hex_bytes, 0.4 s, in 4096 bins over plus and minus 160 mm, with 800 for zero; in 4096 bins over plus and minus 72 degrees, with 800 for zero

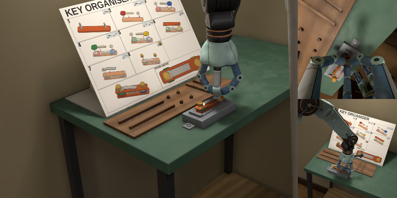R 149 452 961, 0 100 1, 73 0 -68, 9, tips 0 -13 132, 11 6 131, -11 6 132. Base. Camera 495, -3 43 90, 100 6 0

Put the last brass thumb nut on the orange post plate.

8057FC7FD8017FCAA0EB68007C18158578268287A482A821800800800
